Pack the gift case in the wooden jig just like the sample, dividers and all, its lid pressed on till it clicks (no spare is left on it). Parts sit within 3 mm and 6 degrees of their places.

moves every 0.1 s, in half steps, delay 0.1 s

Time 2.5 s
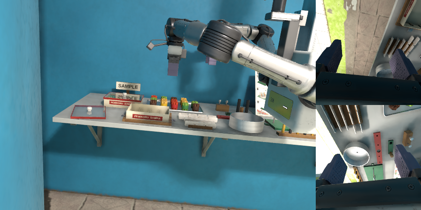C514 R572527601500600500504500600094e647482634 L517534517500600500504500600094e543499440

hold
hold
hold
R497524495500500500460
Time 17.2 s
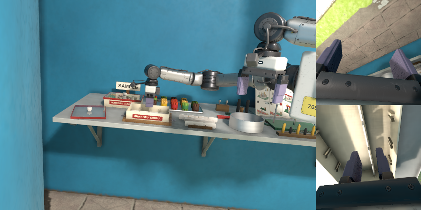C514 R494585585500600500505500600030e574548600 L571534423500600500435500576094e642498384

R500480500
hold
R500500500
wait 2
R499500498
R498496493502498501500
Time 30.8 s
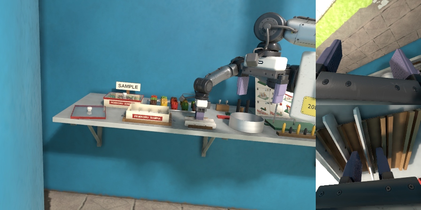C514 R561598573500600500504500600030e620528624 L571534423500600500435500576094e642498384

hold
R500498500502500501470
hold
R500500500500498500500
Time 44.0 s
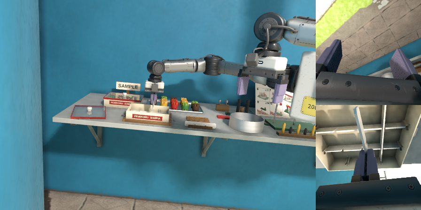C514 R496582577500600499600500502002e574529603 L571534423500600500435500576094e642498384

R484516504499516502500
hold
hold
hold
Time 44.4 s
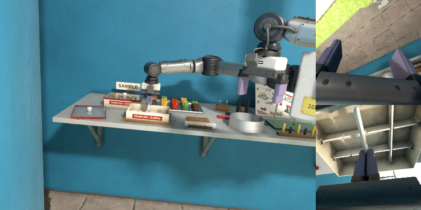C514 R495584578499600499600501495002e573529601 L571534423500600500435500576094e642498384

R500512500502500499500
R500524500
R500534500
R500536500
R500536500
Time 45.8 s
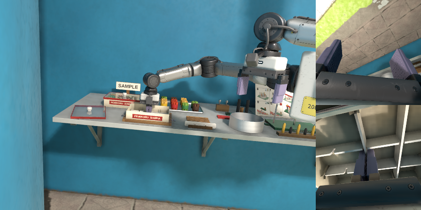C514 R494598578500600500600500495002e570530599 L571534423500600500435500576094e642498384

hold
hold
hold
R500496500500498500500
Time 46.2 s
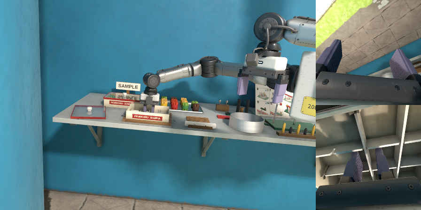C514 R494598578500600500600500495030e570530599 L571534423500600500435500576094e642498384

R500478500500488500500
R500458500500478500500
R502440499500468500500
R509436496500464500500
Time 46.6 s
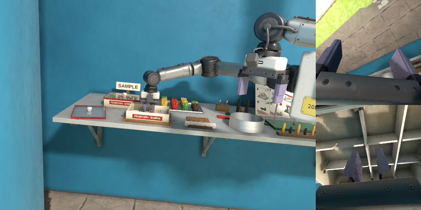C514 R494592578500600500600500505030e572529601 L571534423500600500435500576094e642498384

R530450490500462500500
R551470483501460498500e535502529 Le500500500
R564490479501462498500
R567498476500462500500
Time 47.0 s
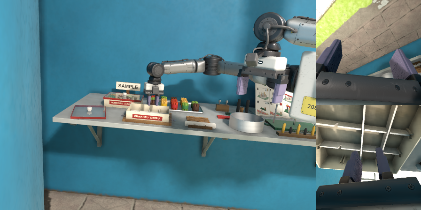C514 R502583575500600500594500533030e579529606 L571534423500600500435500576094e642498384

R569502476500462500500
R569502476499462498500
R569504476499462498500
R567504476501462498500
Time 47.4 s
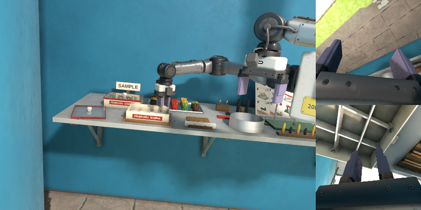C514 R516583570500600500582500557030e587528612 L571534423500600500435500576094e642498384

R567502476500460500500
R567502478500460500500
R569502478500462500500e536504521
R569502476499462498500
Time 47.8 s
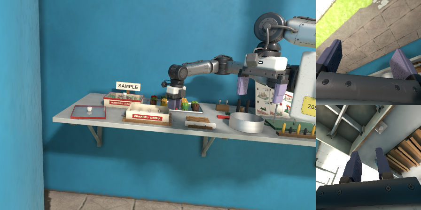C514 R530584565500600501563500578030e595528616 L571534423500600500435500576094e642498384

R567502476499462498500
R567502476501462498500
R567502476500462500500
R567502476500462500500e530502513
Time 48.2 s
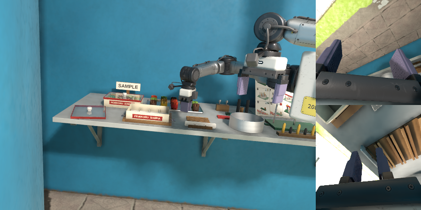C514 R544584560500600501539499592030e601527619 L571534423500600500435500576094e642498384

R567502478500462500500
R565504477501462498500
R549516483499468498500
R528526489499474498500
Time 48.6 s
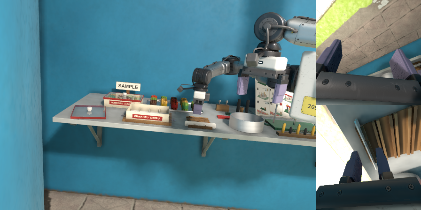C514 R558585556500600501513499599030e606527620 L571534423500600500435500576094e642498384

R511520497500484500500
hold
hold
hold
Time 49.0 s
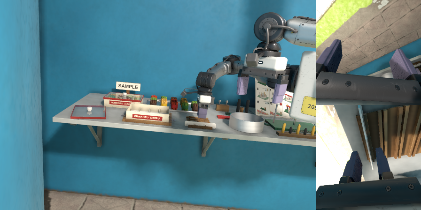C514 R560588555500600501504499600030e606526620 L571534423500600500435500576094e642498384

R500522500
R500542500
R500550500e487506496
R498542499e488510497
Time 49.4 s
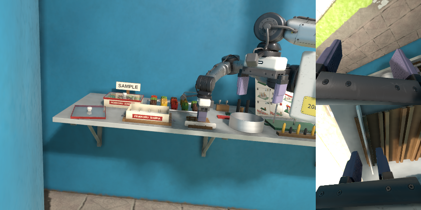C514 R560595555500600501504499600030e604527620 L571534423500600500435500576094e642498384

R500526500e494506498
hold
R500500500
hold
hold
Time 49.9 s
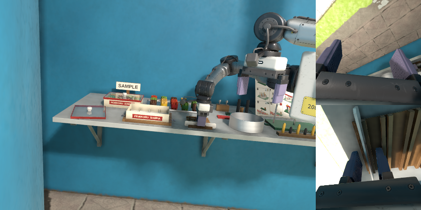C514 R560598555500600501504499600030e603527619 L571534423500600500435500576094e642499384

hold
R500500500500500500470
hold
hold
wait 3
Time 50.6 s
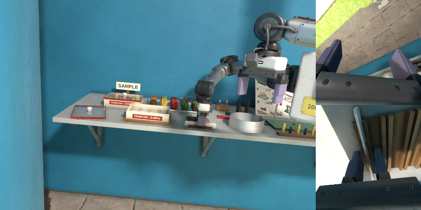C514 R560598555500600501504499600015e603527619 L571534423500600500435500576094e642499384

hold
hold
R500488500
R500466500
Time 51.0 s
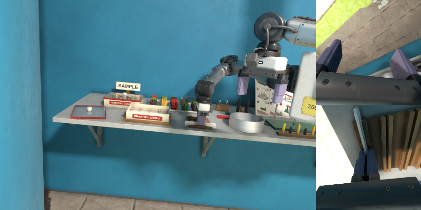C514 R560598555500600501504499600002e604527619 L571534423500600500435500576094e642499384

R500444500500506500500
R499430502500520500500
R484434504500530500500e508506502
R462452510498536499500
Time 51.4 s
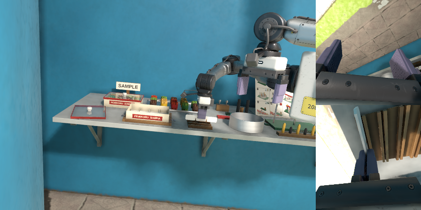C514 R560586555500600501513500599002e607527620 L571534423500600500435500576094e642499384

R441472516498538499500
R429488521500540500500
R425498522502538501500
R425500522500538500500
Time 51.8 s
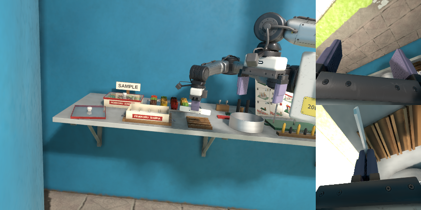C514 R547581559501600500539500592002e601527618 L571534423500600500435500576094e642499384

R427500523500538500500
R427500523500538500500e463506485
R425500522501538502500e463508483
R425500522501538502500e462504481
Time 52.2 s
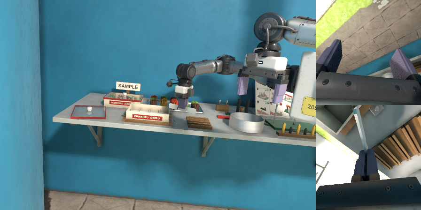C514 R532581563501600499562500578002e593528615 L571534423500600500435500576094e642498384

R425500522500538500500e460502480
R424500524500538500500e459502478
R425500522500538500500e459502476
R427500523501538502500e458502473
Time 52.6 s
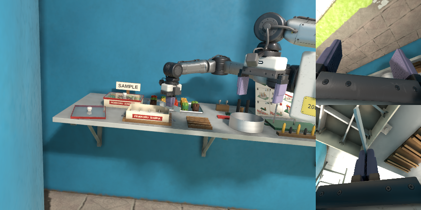C514 R517581568501600499581500558002e585528610 L571534423500600500435500576094e642499384

R427500523501538502500
R427500523502538501500
R425500522500538500500
R425500522500538500500
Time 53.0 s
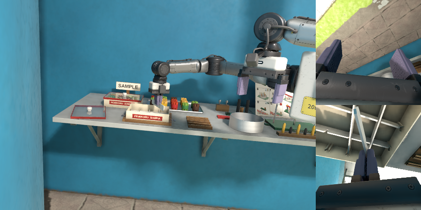C514 R501581573501600499594500534002e575529603 L571534423500600500435500576094e642499384

R425500522499538502500
R427500523501538502500
R436506519502536501500
R452516513502530501500
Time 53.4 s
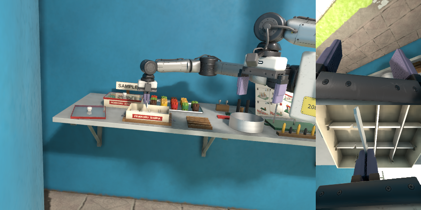C514 R486581577500600499600500507002e565529593 L571534423500600500435500576094e642499384

R473518509500520500500
R490512505
hold
R500500500
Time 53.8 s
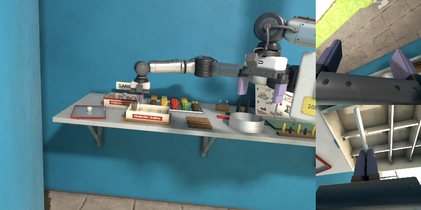C514 R481584579500600499600500495002e562530590 L571534423500600500435500576094e642499384

hold
R501506498
R501518498502500501500
R501530498
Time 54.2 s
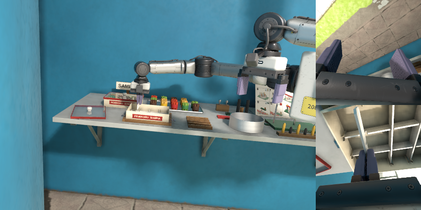C514 R481585579500600500600500495002e562530590 L571534423500600500435500576094e642499384

R500536500
R500536500
R499536502
R500536500
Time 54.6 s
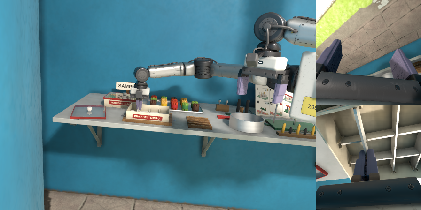C514 R481593579500600500600500495002e561532589 L571534423500600500435500576094e642499384

R500534500
R501524498
R498512499
hold
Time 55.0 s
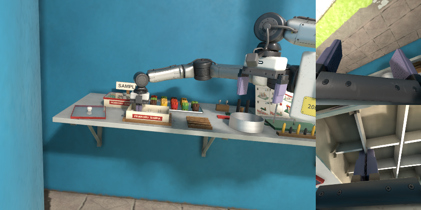C514 R481598578500600500600500495002e560533588 L571534423500600500435500576094e642499384

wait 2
R500500500500500500540
R500500500500500500540
R500500500500500500540
R500500500500500500540
R500500500500500500540
R500500500500500500540
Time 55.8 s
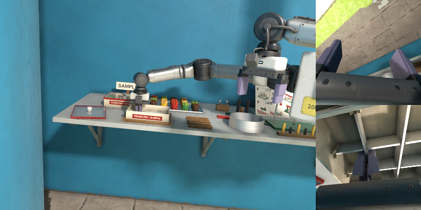C514 R481598579500600500600500495014e560533588 L571534423500600500435500576094e642499384

R500500500500500500532
hold
hold
hold
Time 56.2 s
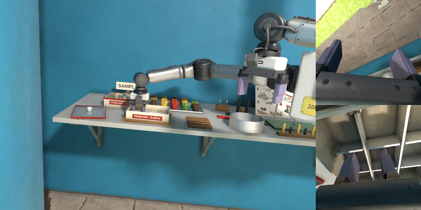C514 R481598579500600500600500495048e560533588 L571534423500600500435500576094e642499384

hold
hold
R500486500
R500464500
R500438500500494500500
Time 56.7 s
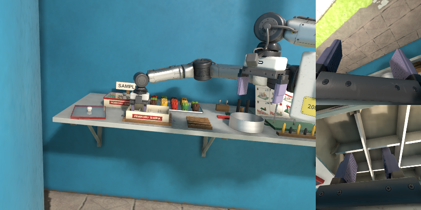C514 R481596578500600500600500495051e561533588 L571534423500600500435500576094e642499384

R500418500500484500500
R506420485500474500500
R517440461500466500500
R529466436500462500500
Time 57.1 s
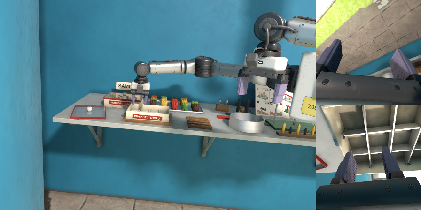C514 R482581577500600500600500508051e563530591 L571534423500600500435500576094e642499384

R535486423500460500500
R538498419500460500500
R539502415501460498500
R539500415501460498500
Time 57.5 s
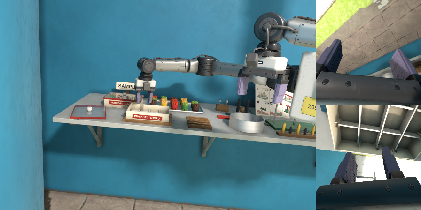C514 R489578561499600500593501536051e564529593 L571534423500600500435500576094e642499384

R537500415498460499500
R532500424498464499500
R528502439500472500500e493494490 Le500500500
R517500461500482500500
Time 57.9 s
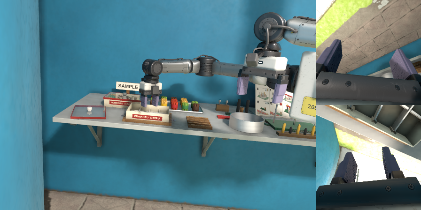C514 R496578545500600500580500559051e563529592 L571534423500600500435500576094e642499384

R507498481
hold
hold
hold
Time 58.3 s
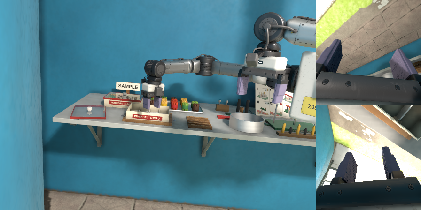C514 R498578541499600500577500564051e563529591 L571534423500600500435500576094e642499384

B501499497
B504496489
B509491477
B515487465
